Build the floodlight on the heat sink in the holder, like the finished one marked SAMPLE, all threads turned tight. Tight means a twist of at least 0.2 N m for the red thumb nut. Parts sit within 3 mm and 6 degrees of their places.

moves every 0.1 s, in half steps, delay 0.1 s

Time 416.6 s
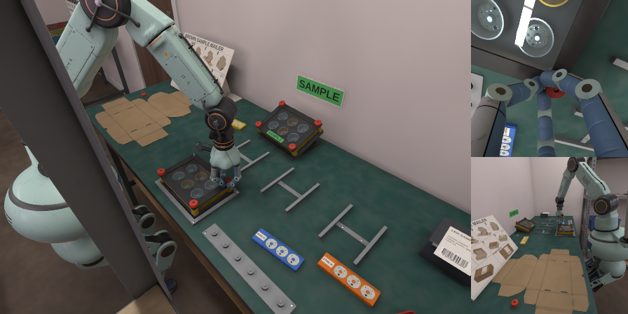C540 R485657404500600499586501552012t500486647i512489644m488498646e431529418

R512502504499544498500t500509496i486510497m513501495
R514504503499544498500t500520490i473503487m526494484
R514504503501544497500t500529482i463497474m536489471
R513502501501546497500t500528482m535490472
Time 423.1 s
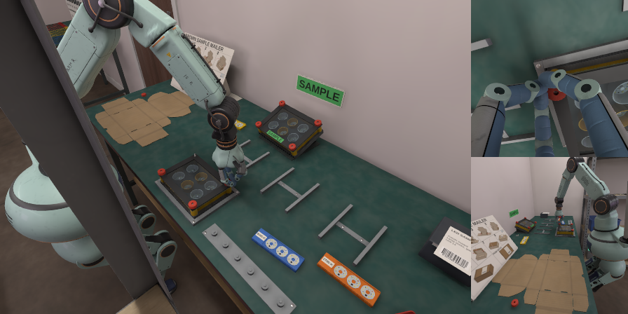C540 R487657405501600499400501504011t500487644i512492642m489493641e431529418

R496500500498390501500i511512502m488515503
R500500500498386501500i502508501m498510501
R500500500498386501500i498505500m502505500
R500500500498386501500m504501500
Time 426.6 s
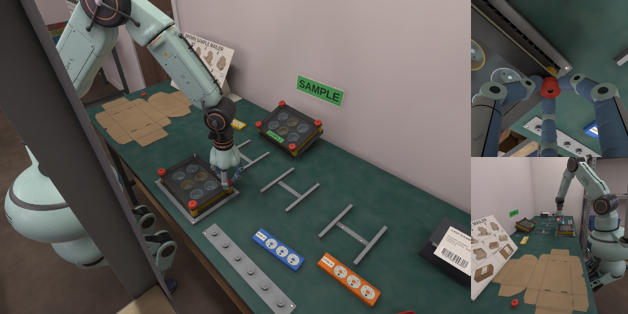C540 R485657404501600500582499443019t500483646i516511646m485507646e430528418

R501498502500528500500
R503498501500532500500
R503498501500532500500
R502498499500534500500
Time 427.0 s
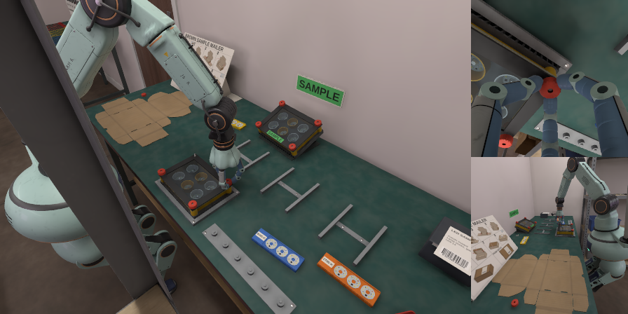C540 R485657404500600499570499428019t500483646i517508646m487510646e430528418

R502498499502534499500
R503498501502534499500i468487478m526480478
R503498501500534500500m525479479
R503498501499532498500i467490478m524477479
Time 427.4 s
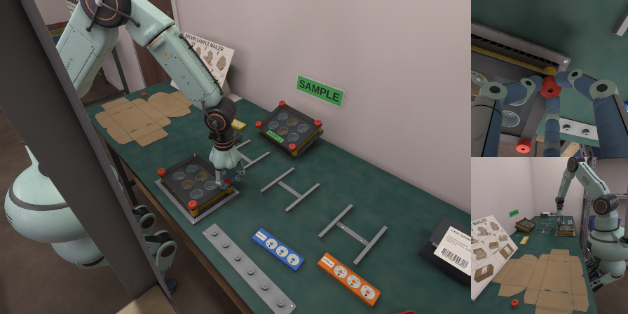C540 R485657404500600500550500413019t500483646i519505646m489512646e431528418

R503498501499534498500
R502498499500534500500i466492478m522475479
R502498499500532500500
R502498499500520500500i465493478m521473479
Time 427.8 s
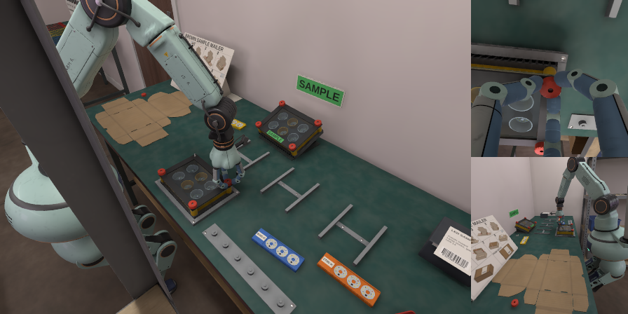C540 R485657405500600500528500404019t500483646i519504645m490512645e431528418

hold
Rt501523486i464494478m520472479
R502498499499502498500
R500500500500500500500t501523486i464495478m520471479
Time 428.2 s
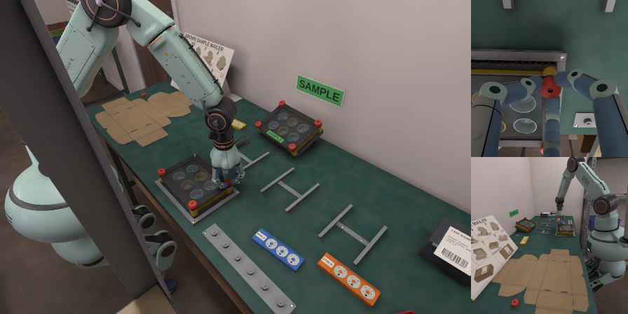C540 R485657405500600500522500403019t500483646i518505645m489512646e431529418

hold
Rt501523487i464495478
hold
hold
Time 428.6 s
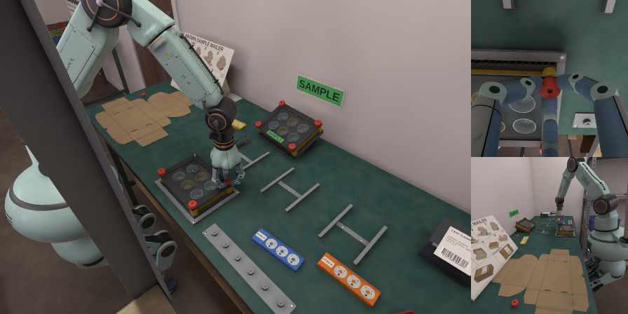C540 R485657405500600500523500403018t500483646i516509645m486509646e431529418

Rt501524487m523473478
R498500501500504500500t501524487i468490479m524474478
R497500499500512500500t501524486
R497500499500518500500
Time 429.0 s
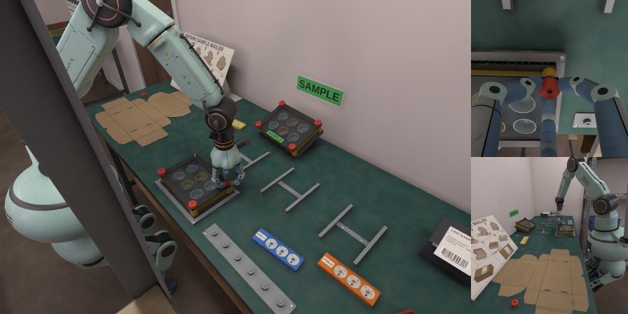C540 R485657405500600500521500402018t500483646i514511645m485506646e431529418

R497500499500522500500t501524486i470487480m526478478
R498500501500522500500
hold
hold
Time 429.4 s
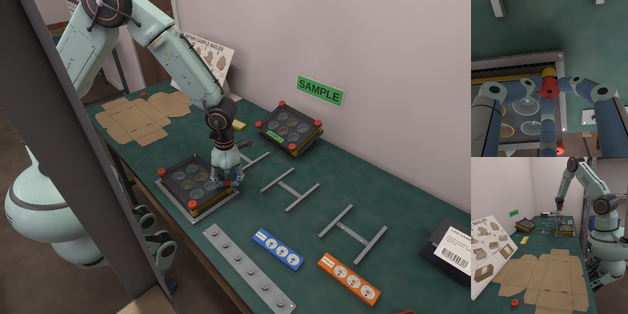C540 R485657405500600499508499400018t500483646i514511645m484506646e431529418

hold
Rt501524486i471486480m527479478
hold
Rt501526485i470484478m529479476
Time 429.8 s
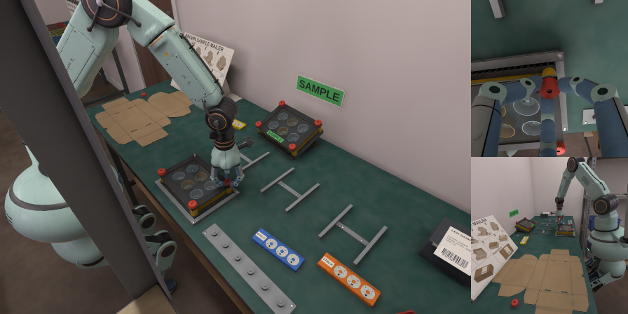C540 R485657405500600499507499400018t500483646i514511645m484506646e431529418

hold
R497500499500508500500
R497500499500516500500
R497500499500520500500t501526485i470483478m530480476
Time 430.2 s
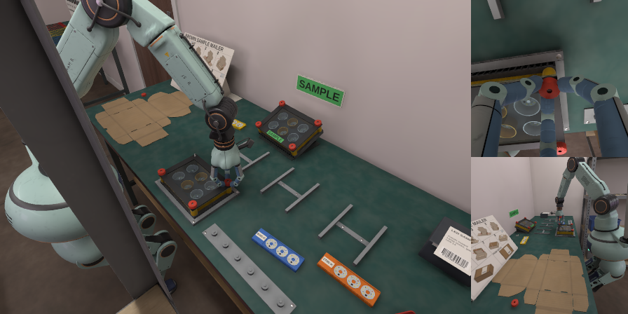C540 R485657405500600499504499400018t500483646i514511645m485506646e431529418

R498500501500522500500
R498500501500522500500
R498500501500522500500
R497500499500518500500
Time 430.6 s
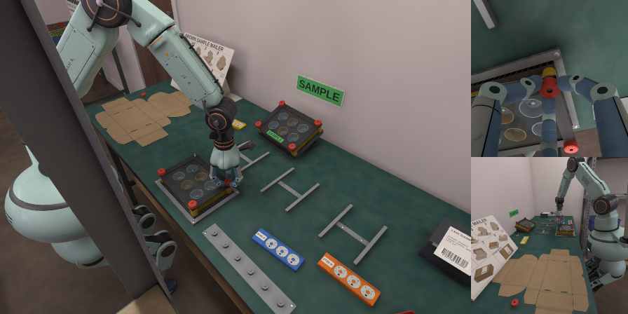C540 R485657405500600499488499401018t500483646i515509646m485507646e431529418

hold
hold
Rt500519490i477488486m522485485
Rt500506498i493496497m507495497
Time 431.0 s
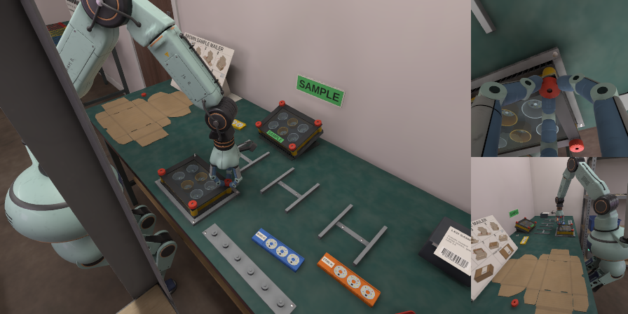C540 R485657405500600499483499401018t500482646i515509646m485507646e431529418

Rt500499500i501501500m499501500
Rt500497500i503502500m497501500
R500502500t500495500i504503500m494503500
Rt500492500i507504500m491505500
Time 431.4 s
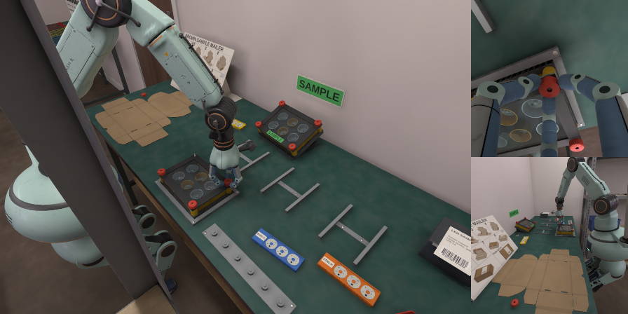C540 R485657405500600499483499402024t500479647i518511646m484508647e430528418

Rm491506500
Rt500497500i503502500m492506500
R500500500i501500500m494505500
hold
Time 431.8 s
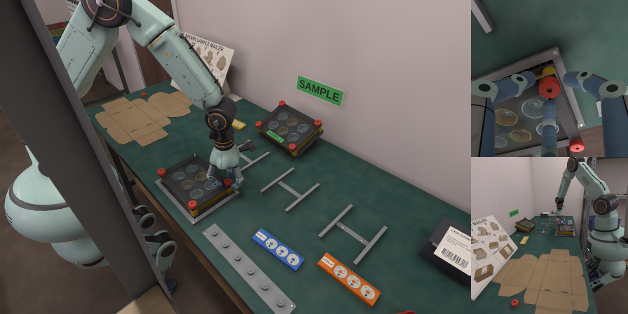C540 R485657405500600499483499402039t500473647i524514646m476514646e431529418

hold
Rm501499501
Rm503498501
hold
R500486500m504498500
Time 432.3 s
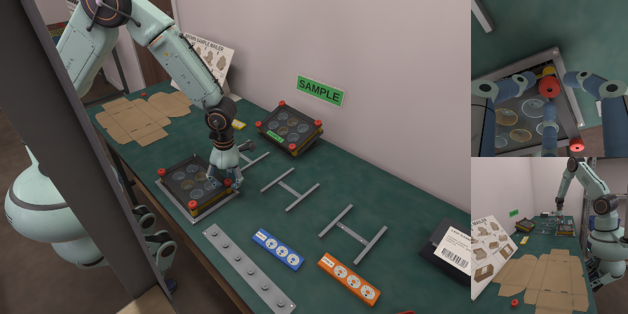C540 R485657405500600499483499402040t500473647i524514646m474515647e431528418

R501466502m503498500
R490458514500488500500m501499500
R477464534500468500500
R460480560500446500500
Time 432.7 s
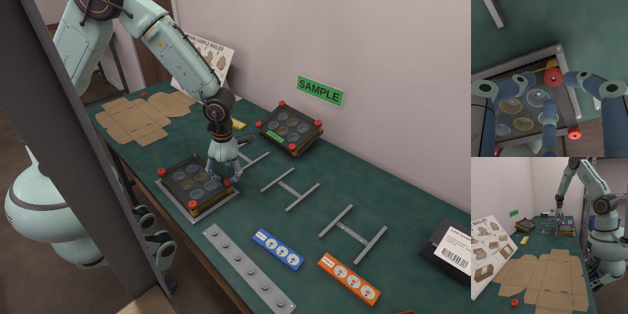C540 R483650407500600499490499401038t500473647i524514646m477513647e427525419

R447496582500428500500
R441504593501418502500
R439504593501414502500
R439504593501414502500
